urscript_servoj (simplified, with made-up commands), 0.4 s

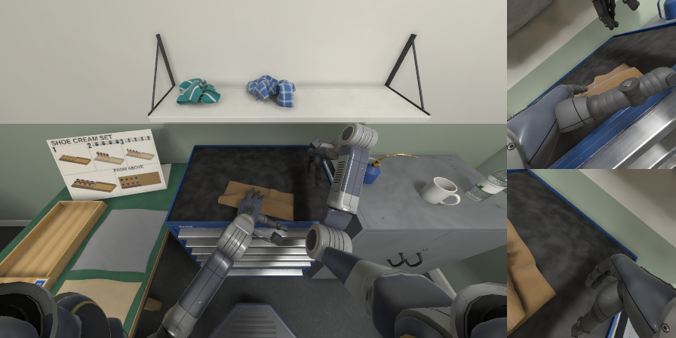R joints -2 46 19 83 7 -104 -19, 569 -217 1063, -17 14 -97, 97 20 -14, 63, tips 15 -18 121, 21 60 125, 4 60 125, -14 107 122, -28 103 103. L joints 36 -2 -74 110 -23 -59 30, 437 -15 963, 28 -13 -95, -94 18 -30, 96, tips 122 -3 32, 25 -124 115, 4 -140 116, -18 -143 99, -37 -105 101. Torso joints 687. Base. Head 0 46. Camera 114 0 1549, 70 0 -72, 0 -100 0
right: servoj([-0.0360, 0.8047, 0.3255, 1.4502, 0.1141, -1.8198, -0.3275])
right: rq_move(88)
right: set_thumb([0.015, -0.018, 0.121])
right: set_index([0.021, 0.060, 0.125])
right: set_middle([0.004, 0.060, 0.125])
right: set_ring([-0.014, 0.107, 0.122])
right: set_little([-0.028, 0.103, 0.103])
left: servoj([0.6257, -0.0407, -1.2934, 1.9212, -0.4069, -1.0245, 0.5164])
left: rq_move(0)
left: set_thumb([0.122, -0.003, 0.032])
left: set_index([0.025, -0.124, 0.115])
left: set_middle([0.004, -0.140, 0.116])
left: set_ring([-0.018, -0.143, 0.099])
left: set_little([-0.037, -0.105, 0.101])
set_torso([0.687])
set_base([0.000, 0.000, 0.0000])
set_head([0.0017, 0.7980])

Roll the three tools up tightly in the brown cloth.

right: servoj([-0.0363, 0.8059, 0.3249, 1.4458, 0.1131, -1.8165, -0.3271])
right: rq_move(86)
right: set_thumb([0.014, -0.019, 0.121])
right: set_index([0.021, 0.059, 0.126])
right: set_middle([0.004, 0.060, 0.126])
right: set_ring([-0.014, 0.106, 0.122])
right: set_little([-0.028, 0.104, 0.102])
left: servoj([0.4843, -0.4564, -0.9383, 1.9171, -0.5855, -0.5425, 0.3317])
left: set_index([0.025, -0.129, 0.112])
left: set_middle([0.004, -0.143, 0.113])
left: set_ring([-0.017, -0.144, 0.098])
left: set_little([-0.037, -0.108, 0.099])
set_base([0.000, 0.000, -0.0002])
